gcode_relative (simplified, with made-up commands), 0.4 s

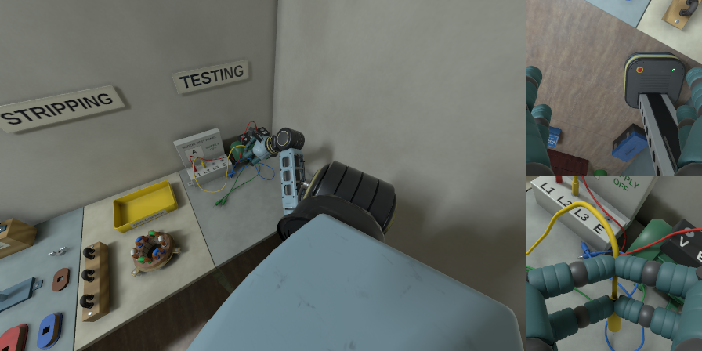R 439 -478 193, 80 -2 -60, 17 -95 26, 0, tips 19 -5 108, 19 6 109, -19 7 108, -19 -8 108. L 474 309 291, 0 0 -100, 0 -100 0, 112, tips 19 66 131, 19 -66 131, -19 -66 131, -19 66 131. Base. Head -57 49. Camera 95 -65 663, 36 -55 -76, -84 -55 0

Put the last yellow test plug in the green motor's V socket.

T1 G91 G1 X43.8 Y-50.9 Z22.2 A5.7 B-13.1 C-8.1 S0.0
